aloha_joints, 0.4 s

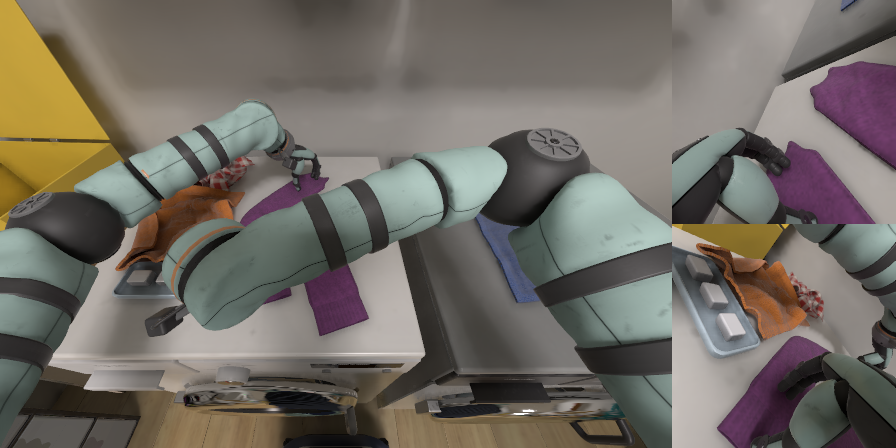R joints 118 21 -79 109 93 -103 130, 430 137 117, 1 0 -100, 95 32 1, 50, tips 12 8 104, 18 70 105, 4 71 105. L joints 97 42 -62 65 99 -70 25, 715 75 110, 0 0 -100, -79 61 0, 49, tips 13 -8 105, 18 -70 105, 4 -71 105. Torso joints 122. Base. Head 0 30. Camera 241 1 462, 68 0 -74, 0 -100 0
[1.689, 0.726, -1.080, 1.131, 1.728, -1.219, 0.437, 0.61, 0.013, -0.008, 0.105, 0.018, -0.070, 0.105, 0.004, -0.071, 0.105, 2.056, 0.368, -1.384, 1.901, 1.620, -1.796, 2.264, 0.62, 0.012, 0.008, 0.104, 0.018, 0.070, 0.105, 0.004, 0.071, 0.105, 0.122, 0.000, 0.000, 0.000, -0.001, 0.522]

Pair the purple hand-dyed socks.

[1.685, 0.723, -1.080, 1.128, 1.724, -1.214, 0.435, 0.62, 0.013, -0.008, 0.105, 0.018, -0.071, 0.105, 0.004, -0.071, 0.105, 2.052, 0.367, -1.387, 1.901, 1.613, -1.795, 2.265, 0.63, 0.012, 0.008, 0.104, 0.018, 0.070, 0.105, 0.004, 0.071, 0.105, 0.122, 0.000, 0.000, 0.000, -0.001, 0.522]
